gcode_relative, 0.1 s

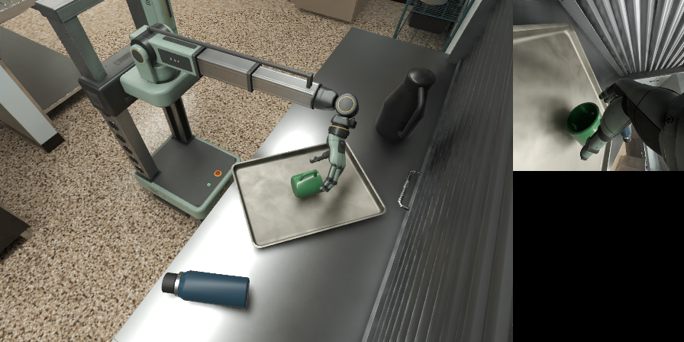R 866 -144 85, -40 -43 -81, 73 -68 0, 96, tips 15 -12 123, 21 106 124, 4 106 125, -13 107 122. Camera 973 -710 886, -30 48 -82, 86 52 -1

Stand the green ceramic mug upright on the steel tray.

G91 G1 X-4.0 Y-4.2 Z-7.7
